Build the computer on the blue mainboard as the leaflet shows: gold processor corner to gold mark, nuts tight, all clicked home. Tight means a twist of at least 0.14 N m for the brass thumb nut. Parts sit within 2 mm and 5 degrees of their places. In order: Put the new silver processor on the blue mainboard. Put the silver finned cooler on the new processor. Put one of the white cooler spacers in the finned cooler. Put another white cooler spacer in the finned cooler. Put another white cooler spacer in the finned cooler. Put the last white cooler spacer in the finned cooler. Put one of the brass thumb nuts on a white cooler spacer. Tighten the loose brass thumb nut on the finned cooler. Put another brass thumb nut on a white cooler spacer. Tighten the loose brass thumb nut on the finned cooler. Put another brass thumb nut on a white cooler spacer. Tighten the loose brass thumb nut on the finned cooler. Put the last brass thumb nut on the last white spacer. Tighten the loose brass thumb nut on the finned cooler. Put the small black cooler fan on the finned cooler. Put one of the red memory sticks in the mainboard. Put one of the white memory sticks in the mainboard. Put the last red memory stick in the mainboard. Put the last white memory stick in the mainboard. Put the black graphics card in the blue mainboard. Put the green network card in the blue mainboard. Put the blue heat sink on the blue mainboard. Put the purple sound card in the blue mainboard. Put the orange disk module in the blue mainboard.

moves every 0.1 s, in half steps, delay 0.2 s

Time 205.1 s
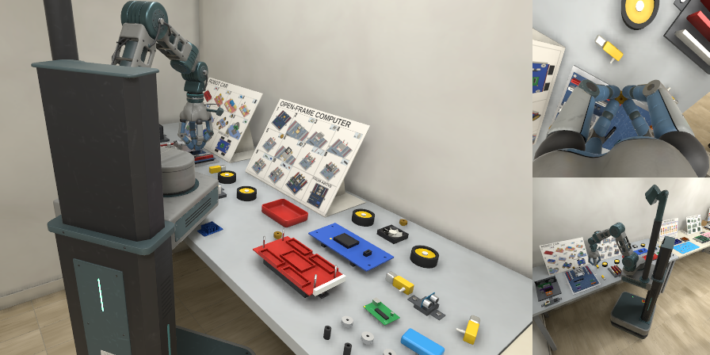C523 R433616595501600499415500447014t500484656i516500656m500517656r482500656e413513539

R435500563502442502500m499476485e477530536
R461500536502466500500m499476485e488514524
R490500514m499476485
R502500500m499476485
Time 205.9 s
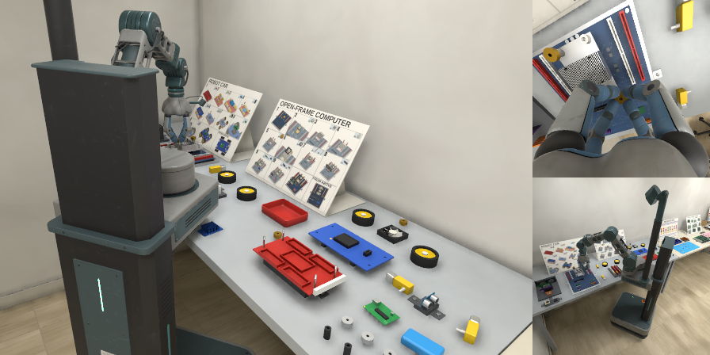C523 R417616610500600500449500414014t500484656i516500656m500517656r482500656e408517547

R485512519500484500500i476501485m498476485r525501485
R492510511500490500500t500514492i476501485m498476485
Ri476501485m498476485
R498502500i476501485m498476485
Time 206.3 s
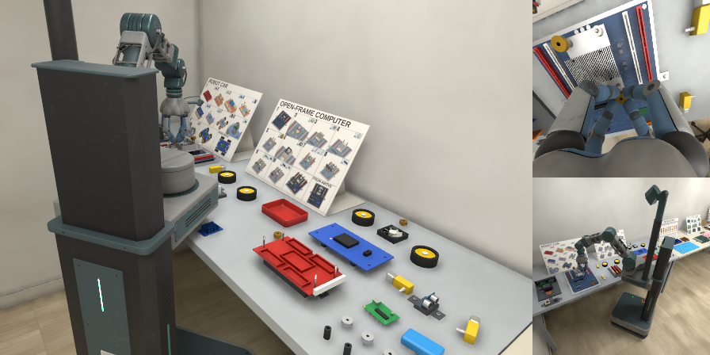C523 R414618614500600500459500409014t500484656i516500656m500517656r482500656e408519551

Rm498476486r525501485
Rm498476486r525501485
Rm498476486r525501485
Rm498476486r525501485
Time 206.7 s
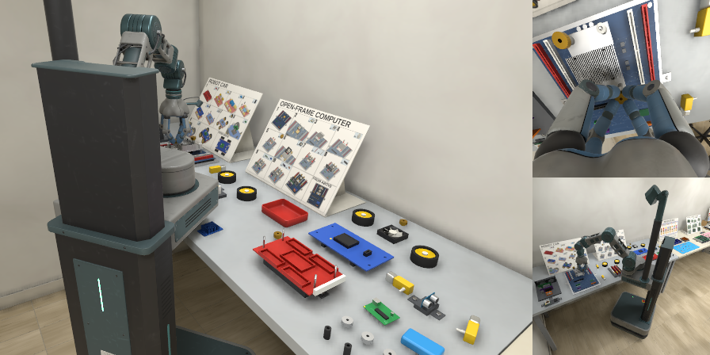C523 R414619614500600500460500408014t500484656i516500656m500517656r482500656e407520551

Rm498476486r525501485
Rm498476486r525501485
R500500500500502500500i476501485m498476485
R500506502500510500500i476501485m498476485
R500510502500516500500i476501485m498476485
R500512502500512500500m498476486
R500512500m498476486
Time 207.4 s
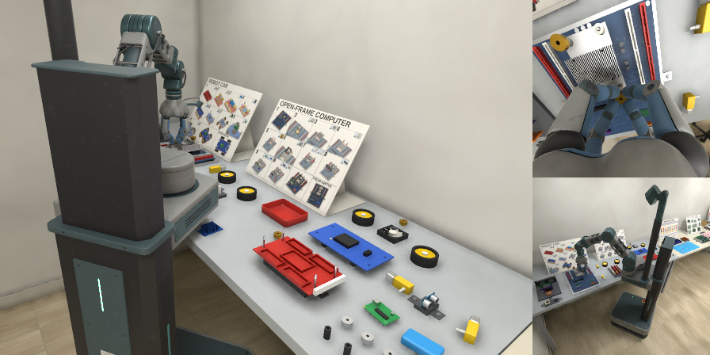C523 R414620614500600500454500411014t500484656i516500656m500517656r482500656e408520552

R500510500m498476485
R500506500m498476485
R500506500m498476485
R500506500m498476485
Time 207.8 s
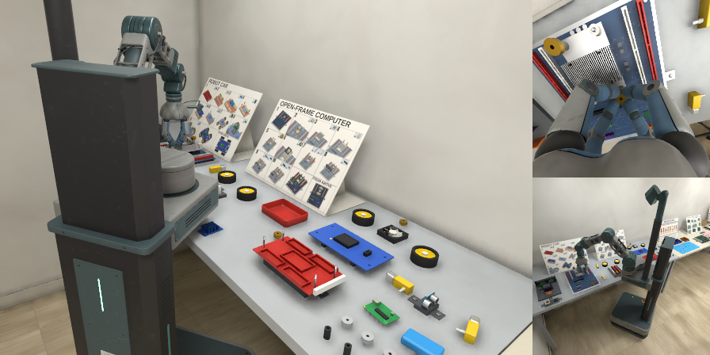C523 R414622615500600500453500412014t500484656i516500656m500517656r482500656e408521552

R500506500m498476485
R500504500m498476485
Rm498476485
Rm498476485
Rt499514493m498476485
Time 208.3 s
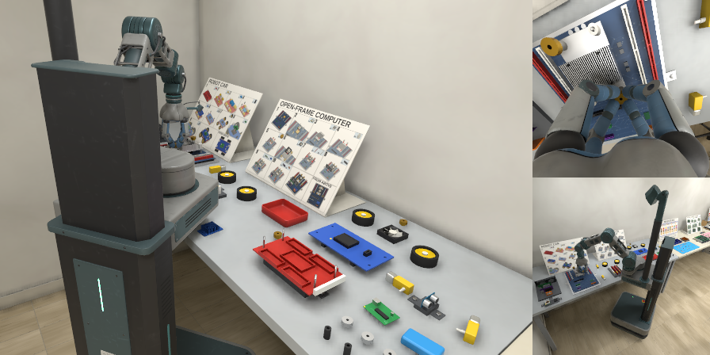C523 R414623614500600500453500412014t500484656i516500656m500517656r483500656e408521553

Rm498476485
Rm498476485
Rm498476485
Rm498476485
Rm498476485
R500504500500506500500m498476485
R500502500500528500500m498476485
R498500500500556500500m498476486
R498500500500586500500m498476486
R498500502500606502500m498476486e497510496
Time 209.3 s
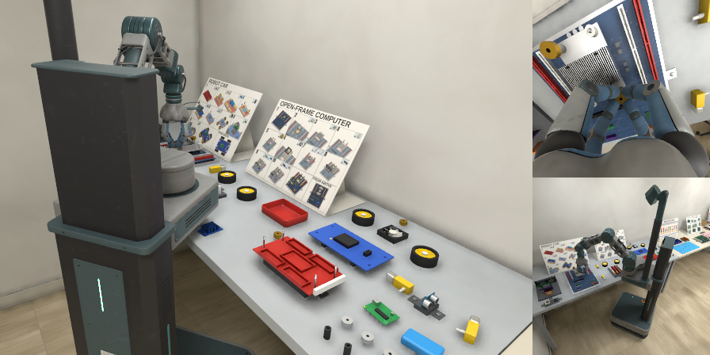C523 R414623614500600500445500416014t500484656i516500656m500517656r483500656e408521553

R500500502500614502500t499514493m498476486
R500500502500614500500t499514493m497476486
R500500502500614500500t499514493m497476486
R500500502500614500500t499514493m497476486
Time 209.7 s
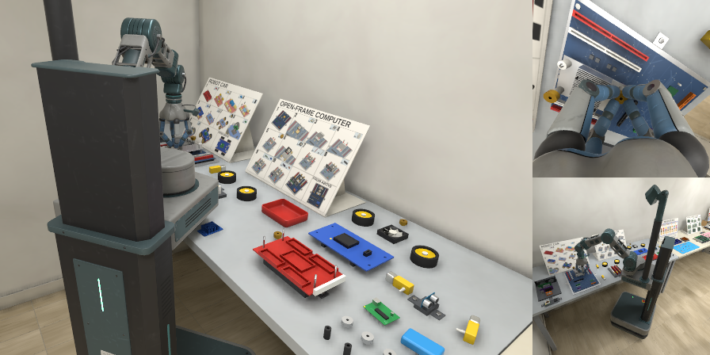C523 R414623614500600500403500474014t500484656i516500656m500517656r483500656e407522552

R500500502500616500500t499514493m497476486e498508498
R502500502500616500500t499514493m497476486
R502500502500614502500t499514493m497476486
R502500502500614502500m497476485r525500484
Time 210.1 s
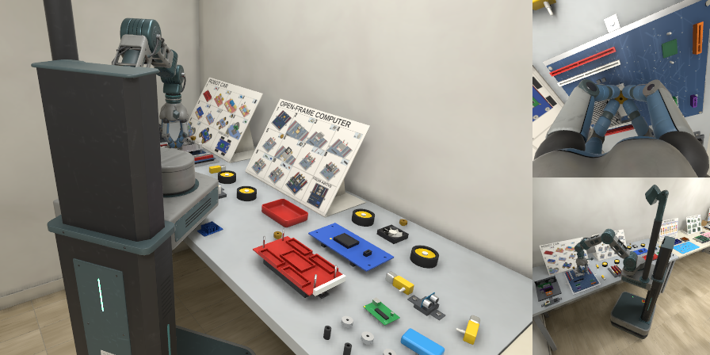C523 R414623614500600500417500556014t500484656i516500656m500517656r483500656e407523552

R502500502500616500500t499514493m497476486e497508494
R502500502500616500500t499514493m497476486
R502500500500614500500t499514493m497476486
R502500500500614500500t499514493m497476486
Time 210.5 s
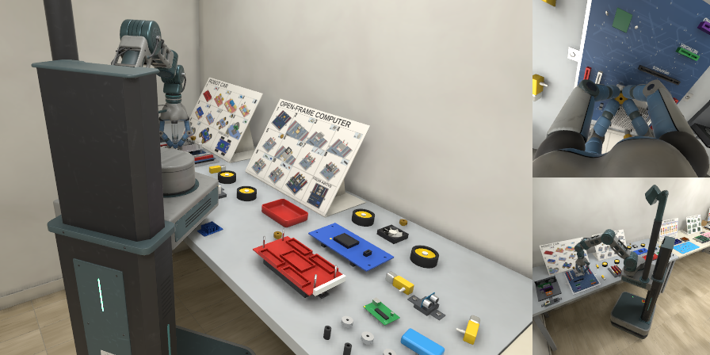C523 R414623614500600500498500600014t500484656i516500656m500517656r483500656e406524551

R502500500500616500500t499514493m497476486
R502500500500616500500t499514493m497476486
R502500500500614500500t499514493m497476486e500506498
R502500500500614500500t499514493m497476486
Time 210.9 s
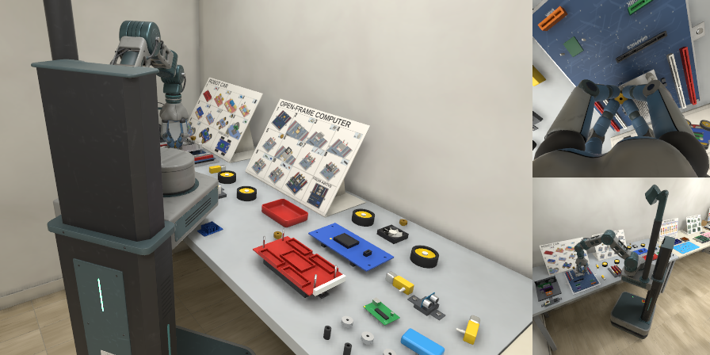C523 R414623615500600500575500567014t500484656i516500656m500517656r483500656e406524551

R502500498500614500500t499514493m497476486
R502500498500614500500t499514493m497476486e497506494
R502500498500616500500t499514493m497476486
R500500498500616500500m497476486
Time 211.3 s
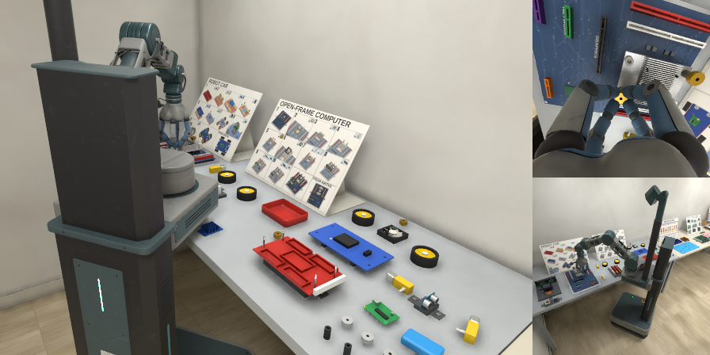C523 R414623615500600500600500498014t500484656i516500656m500517656r483500656e406525551

R500500500500614500500m497476486
R500500498500610500500t499514493m497476486
R500500498500596500500t499514493m497476486e497508496
R500500500500574500500t499514493m497476486
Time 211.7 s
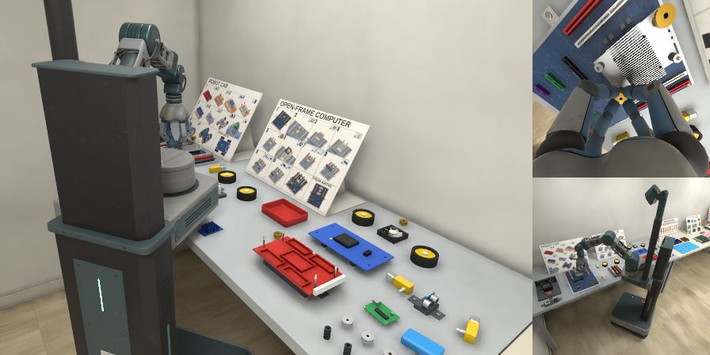C523 R414623615500600500556500417014t500484657i516500656m500517656r483500656e406525550

R500500500500542500500t499514493m497476486
Rt499514493m497476486
Rt499514493m497476486
Rt499514493m497476486
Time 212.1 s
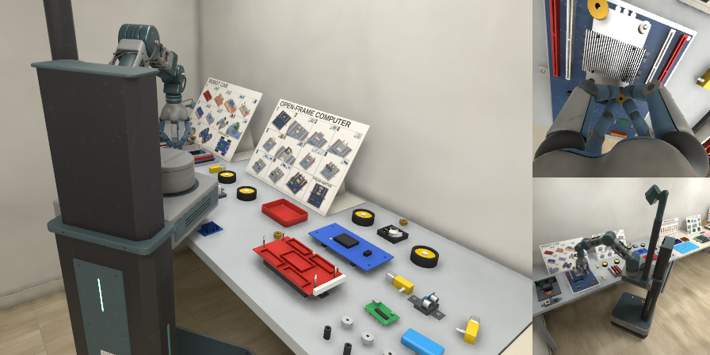C523 R414623615500600500514500401014t500484657i516500656m500517656r483500656e406526550

Rt499511495i481500489m498482490r519500489
Rt500504498i493500497m499494497r507500497
Rt500499500i501500500m500501500r499500500
Rt500497500i503500500m500503500r497500500
Rt500495500i505500500m500504500r495500500
hold
Rr498500500
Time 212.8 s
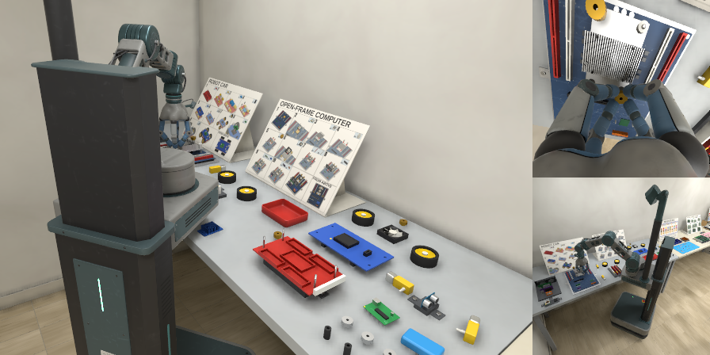C523 R414623615500600500514500401019t500482657i518500657m500519657r481500657e406526550

Rt500498500i503500500m500502500r499500500
Rt500498500r499500500
R500494500m500502501r499500501
R500488500500496500500t500499501i502500501r499500501
R500488500500472500500r499500501
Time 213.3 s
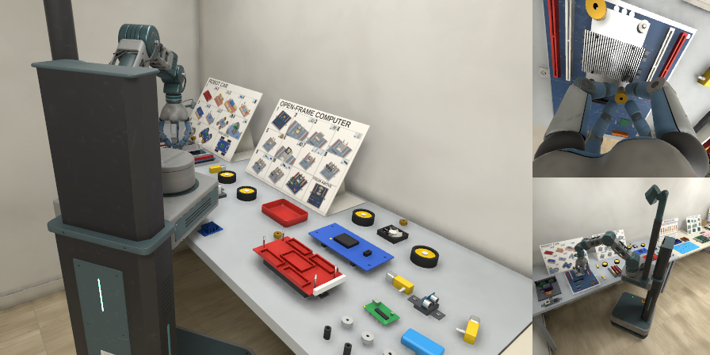C523 R414623615500600500514500401027t500477657i523500657m500523657r477500657e406526550

R500492500500442500500m500501500
R502496500500414500500
R502498500500394500500
R500500500500386500500e500502498
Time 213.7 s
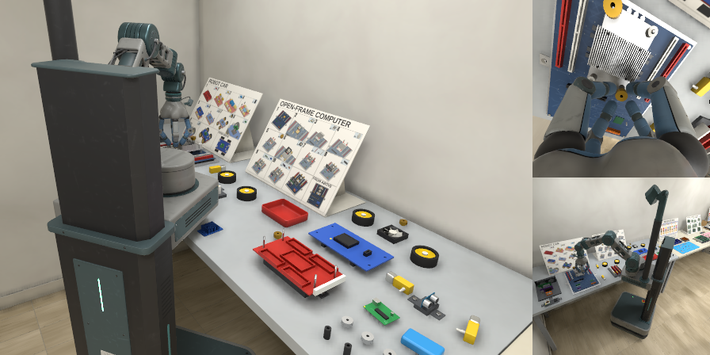C523 R414621615500600500543500410029t500476658i525500658m500524657r476500658e406525550

R500500500500384500500
R500500498500384500500
R500500500500384500500
R500500500500384500500
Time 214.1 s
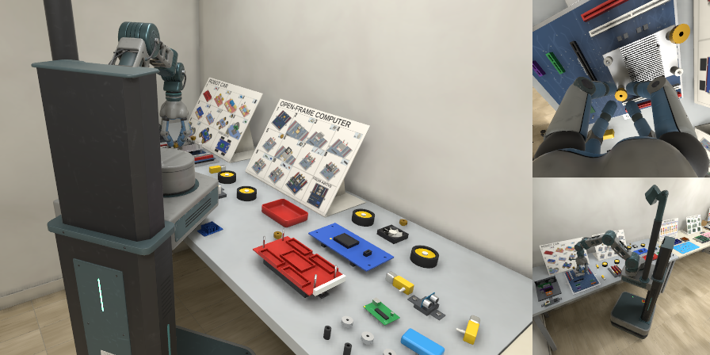C523 R414621614500600500596500472030t500476658i525500658m500524657r476500658e406524550

R502500502500386500500
R502500500500386500500e500502500
R500500500500384500500
R498500500500384500500
